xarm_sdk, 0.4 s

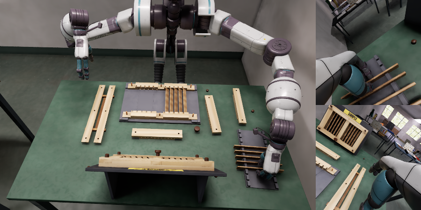R 501 -459 279, 0 0 -100, 100 0 0, 119, tips 21 -14 152, 30 130 154, 6 130 155. L 935 436 25, -18 1 -98, -98 6 18, 8, tips 21 -44 153, 33 -72 155, 8 -72 154. Base. Camera 1410 -53 1055, -64 -2 -76, -3 100 0
right.set_servo_cartesian([501.2, -459.3, 279.1, 179.9, 0.3, 90.0])
right.set_gripper_position(850)
right.move_thumb(21.3, -13.5, 151.9)
right.move_index(29.9, 129.6, 153.6)
right.move_middle(5.8, 130.3, 154.5)
left.set_servo_cartesian([935.2, 436.0, 25.0, 169.7, 0.2, -93.8])
left.set_gripper_position(57)
left.move_thumb(21.4, -43.9, 152.7)
left.move_index(33.3, -72.4, 154.7)
left.move_middle(8.5, -72.3, 154.0)
base.move(0.0, 0.0, 0.0)

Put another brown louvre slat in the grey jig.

right.set_servo_cartesian([501.5, -459.1, 279.3, 179.9, 0.3, 90.0])
right.move_thumb(21.3, -13.4, 152.0)
right.move_index(30.0, 129.5, 153.6)
right.move_middle(5.7, 130.2, 154.5)
left.set_servo_cartesian([935.2, 436.2, 24.9, 169.7, 0.1, -93.8])
left.set_gripper_position(0)
left.move_thumb(21.4, -47.9, 153.8)
left.move_index(33.4, -64.8, 154.9)
left.move_middle(8.7, -66.8, 154.3)
